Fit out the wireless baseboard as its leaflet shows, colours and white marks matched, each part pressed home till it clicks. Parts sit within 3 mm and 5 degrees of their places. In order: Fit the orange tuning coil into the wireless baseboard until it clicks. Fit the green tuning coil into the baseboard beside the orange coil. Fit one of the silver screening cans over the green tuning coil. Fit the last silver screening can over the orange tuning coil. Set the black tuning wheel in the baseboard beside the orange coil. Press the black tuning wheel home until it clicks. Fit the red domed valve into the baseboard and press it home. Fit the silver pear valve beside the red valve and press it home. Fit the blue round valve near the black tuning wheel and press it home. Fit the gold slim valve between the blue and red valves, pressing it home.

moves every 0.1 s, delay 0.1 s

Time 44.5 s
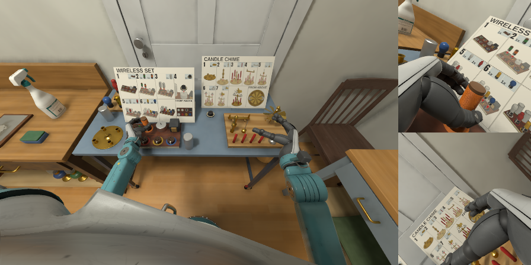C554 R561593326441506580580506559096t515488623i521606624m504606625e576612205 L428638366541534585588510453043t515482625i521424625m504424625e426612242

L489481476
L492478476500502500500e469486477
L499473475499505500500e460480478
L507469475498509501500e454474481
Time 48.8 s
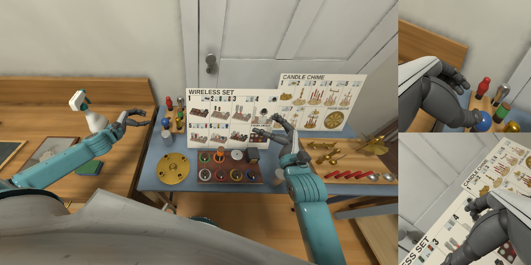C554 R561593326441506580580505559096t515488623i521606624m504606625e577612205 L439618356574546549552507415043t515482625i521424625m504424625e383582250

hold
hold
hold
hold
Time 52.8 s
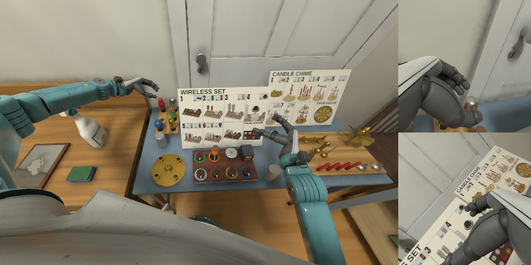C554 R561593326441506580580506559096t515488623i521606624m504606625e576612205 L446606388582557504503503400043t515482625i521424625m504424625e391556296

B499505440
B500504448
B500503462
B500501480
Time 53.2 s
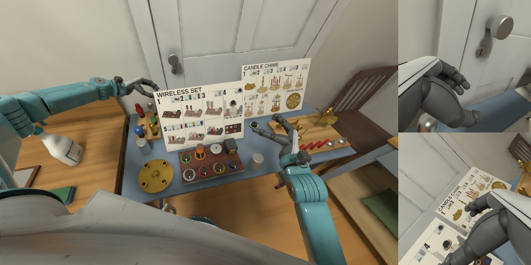C554 R561593326441506580580506559096t515488623i521606624m504606625e576612205 L446606388582557503502503400043t515482625i521424625m504424625e391556296

hold
hold
hold
hold
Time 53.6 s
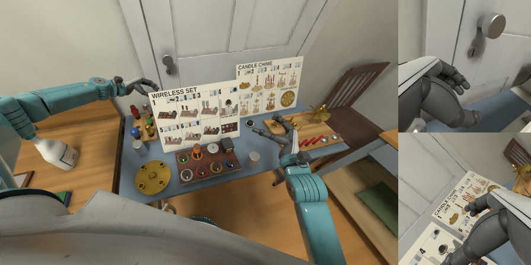C554 R561593326441506580580506559096t515488623i521606624m504606625e576612205 L446606388582557504503503400043t515482625i521424625m504424625e391556297

hold
L498499499
L487496494500498499500
L474492489500495498500
L461491483500493498500
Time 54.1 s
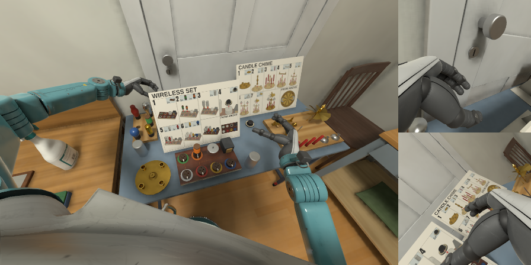C554 R561593326441506580580506559096t515488623i521606624m504606625e576612205 L443605386582557505505503400043t515482625i521424625m504424625e387555293

L453494479501492497500
L450504478501492496500
L451515479500492496500
L456526481500492497500
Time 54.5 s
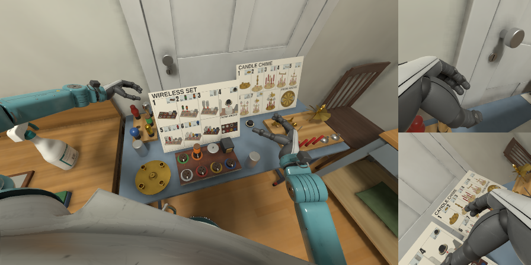C554 R561593326441506580580506559096t515488623i521606624m504606625e576612205 L424604378583553515516503401043t515482625i521424625m504424625e379552281

L461531483501493498500
L470529487501495498500
L478522491500496498500
L489512495
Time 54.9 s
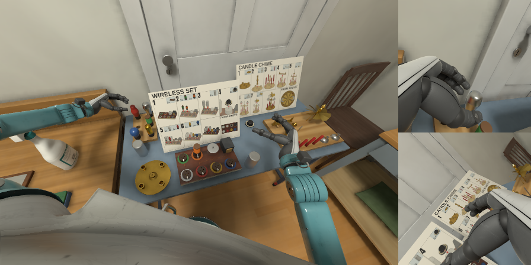C554 R561593326441506580580506559096t515488623i521606624m504606625e576612205 L409615372583550523525503403043t515482625i521424625m504424625e378556278

L496504498500499500500
hold
hold
hold
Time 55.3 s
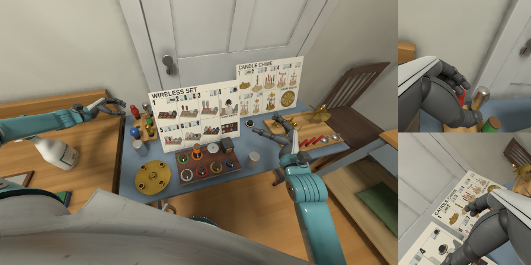C554 R561593326441506580580506559096t515488623i521606624m504606625e576612205 L407617371583550525527503404043t515482625i521424625m504424625e378556277

hold
hold
L501499500
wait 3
L514507502500501500500
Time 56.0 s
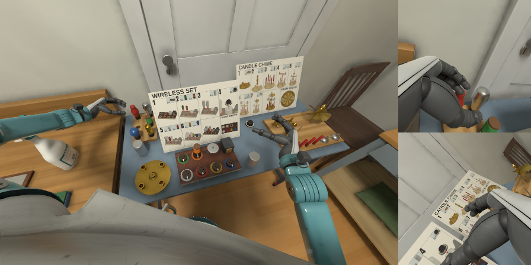C554 R561593326441506580580506559096t515488623i521606624m504606625e576612205 L407617371583550525527503404043t515482625i521424625m504424625e378556277

L529514504
L538518505500501500500
L538519505500501500500
L534521505500502500500
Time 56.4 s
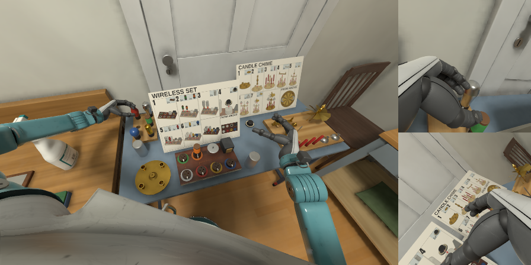C554 R561593326441506580580506559096t515488623i521606624m504606625e576612205 L421624373584550523525503403043t515482625i521424625m504424625e381563280

L528523504
L518524503
L510525501
L505523501
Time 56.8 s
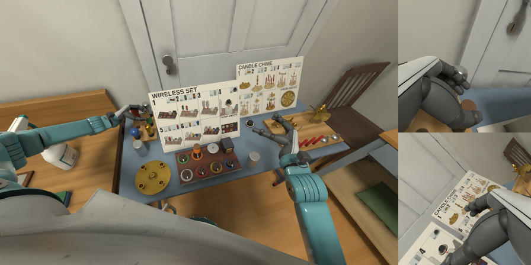C554 R561593326441506580580506559096t515488623i521606624m504606625e576612205 L429634374584550522524503403043t515482625i521424625m504424625e387571283

L502520500
L501512500
hold
hold
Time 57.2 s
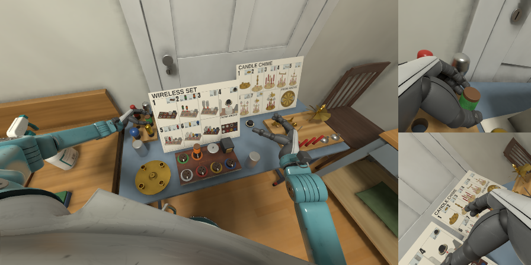C554 R561593326441506580580506559096t515488623i521606624m504606625e576612205 L430639374584550522524503403043t515482625i521424625m504424625e390575284

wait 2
Lt500497500i500503500m500503500
Lt500491500i500508500m500509500
Lt500487500i500512500m500512500
Lt500488500i500512500m500512500
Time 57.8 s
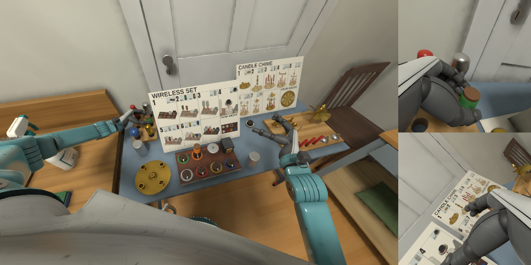C554 R561593326441506580580506559096t515488623i521606624m504606625e576612205 L430639374584550522524503403028t515475625i521431626m504432626e390575284

Lt500497499i500502499m500501499
Lt501489496i499505498m500502498
Lt501480493i499510496m500504497
Lt502478493i499513496m500507497
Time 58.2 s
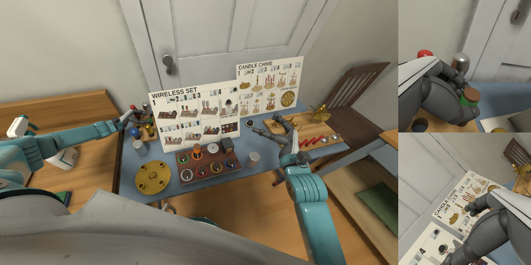C554 R561593326441506580580506559096t515488623i521606624m504606625e576612205 L430639374584550522524503403024t516472624i521433625m504433625e390575284

Li500514496m501508498
hold
hold
Lm500508497
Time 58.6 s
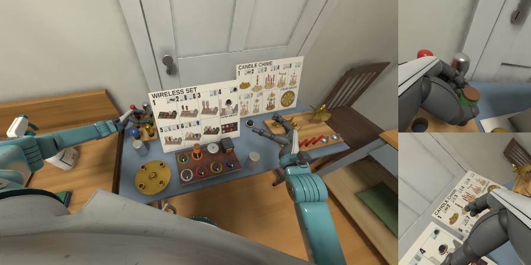C554 R561593326441506580580506559096t515488623i521606624m504606625e576612205 L430639374584550522524503403024t516472624i522434625m505433626e390575284

hold
hold
L499494500
L498488500
L498482500
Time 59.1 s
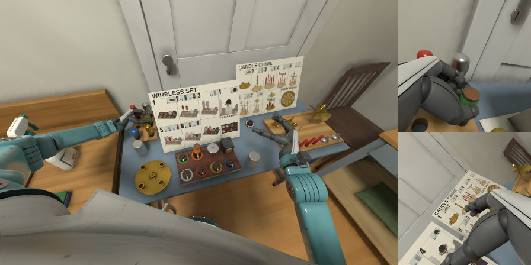C554 R561593326441506580580506559096t515488623i521606624m504606625e576612205 L430637374584550522524503403023t515472624i522434625m504433625e388573283

L498478500
L498471500500497500500
L496467501500493500500
L495469500500490500500
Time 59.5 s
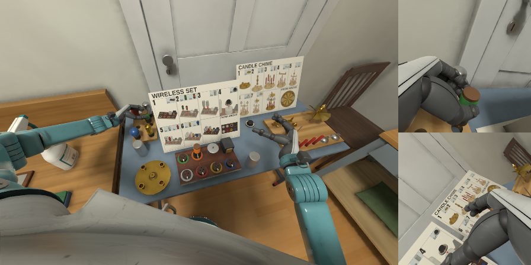C554 R561593326441506580580506559096t515488623i521606624m504606625e576612205 L429627375583550525527503404023t515472624i522434625m504433625e383566280

L495472500500489500500
L495474500500490500500
L496474498500490500500
L496475496500488499500
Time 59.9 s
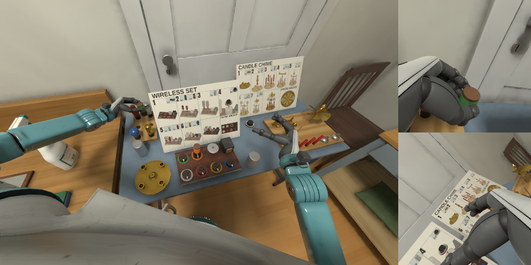C554 R561593326441506580580506559096t515488623i521606624m504606625e576612205 L427616375578551537541503409023t515472624i522434625m504433625e379566271

L494474495500487500500
L494474491500485500500
L496475485501483500500
L498481475501481500500
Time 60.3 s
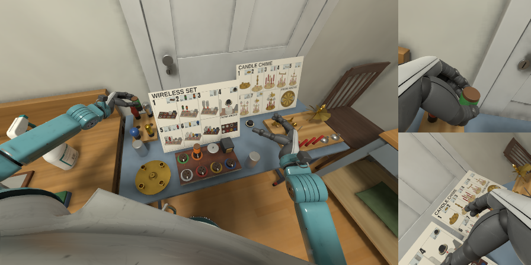C554 R561593326441506580580506559096t515488623i521606624m504606625e576612205 L425605372569551551558502419023t515472624i522434625m504433625e382579258

L500487467500481500500
L502493462500481500500e530536463
L504497460501482500500e532532463
L505499464501484500500e531526468
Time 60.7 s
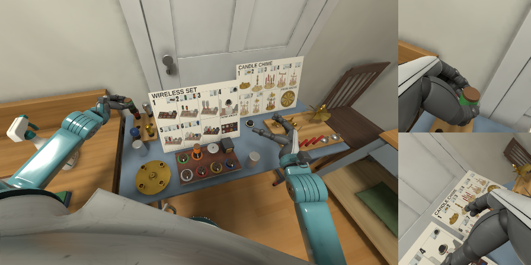C554 R561593327441506580580506559096t515488623i521606624m504606625e576612205 L424601359552551568578503438023t515472624i522434625m504433625e393595242

L505500471500487500500
L504500483500492499500
L503500494
hold
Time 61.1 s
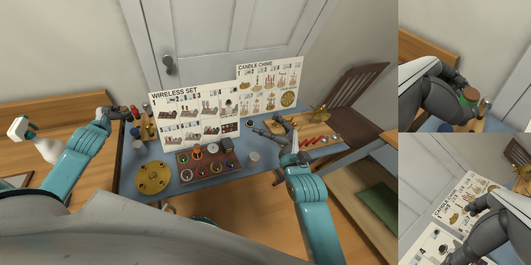C554 R561593327441506580580506559096t515488623i521606624m504606625e576612205 L425601348541551576587503451023t515472624i522434625m504433625e401600235

hold
L501500500
B500499501
B501494502
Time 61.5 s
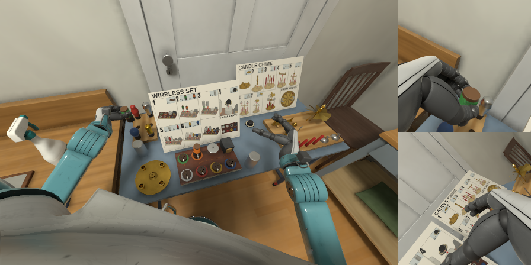C554 R561593326441506580580506559096t515488623i521606624m504606625e576612205 L425601348541551576587503451023t515472624i522434625m504433625e401600235

B502486505
L502499500500500501500 B503476509
B504467513
B506459515
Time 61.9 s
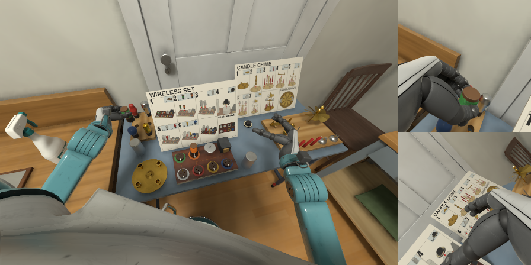C554 R561593326441506580580505559096t515488623i521606624m504606625e577612205 L425601348541551576587503451023t515472624i522434625m504433625e402600235

B507451518
B508445521
B508440523
B509436524
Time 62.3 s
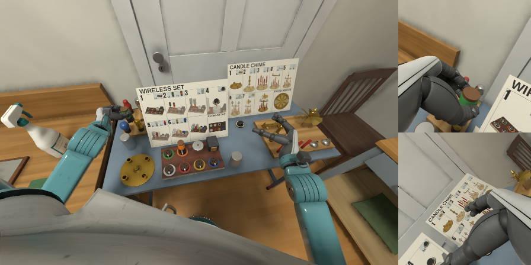C554 R561593327441506580580506559096t515488623i521606624m504606625e576612205 L425600348541551576587503451023t515472624i522434625m504433625e401600235

L500500500 B510434524
B510433525
B510434525
B510435525
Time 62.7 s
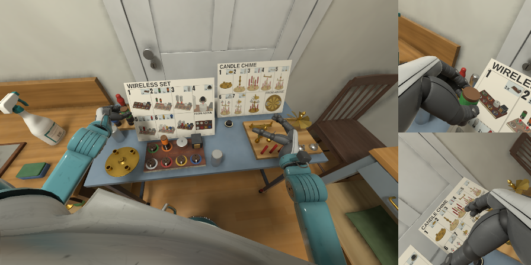C554 R561593327441506580580506559096t515488623i521606624m504606625e576612205 L425600348541551576587503451023t515472624i522434625m504433625e401600235

B509438524
B508442522
B507448519
B506454517
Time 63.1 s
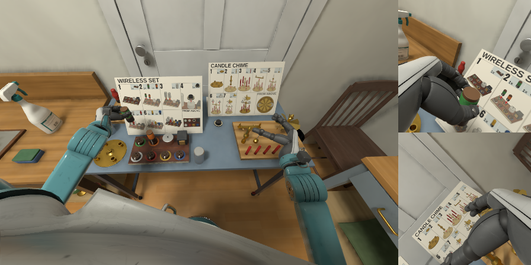C554 R561593327441505580580506559096t515488623i521606624m504606625e576612205 L425600348541551576587503451023t515472624i522434625m504433625e401600235

B505462515
B504470511
B503479508
B502489504
